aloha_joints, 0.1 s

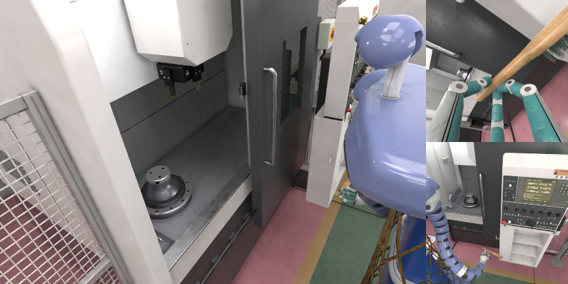R joints 71 0 20 11 -51 33 -126, 222 -553 840, 99 -2 -10, -10 2 -99, 6, tips 0 -19 146, 5 6 142, -5 4 146. Torso joints 781. Camera 49 821 2113, 53 -65 -55, -81 -57 -11
[1.232, -0.006, 0.351, 0.184, -0.898, 0.577, -2.198, 0.04, 0.000, -0.019, 0.146, 0.005, 0.006, 0.142, -0.005, 0.004, 0.146, 0.781]

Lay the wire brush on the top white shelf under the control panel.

[1.221, 0.019, 0.390, 0.180, -0.866, 0.568, -2.093, 0.08, -0.002, 0.005, 0.132, -0.007, -0.016, 0.126, 0.016, -0.006, 0.132, 0.781]
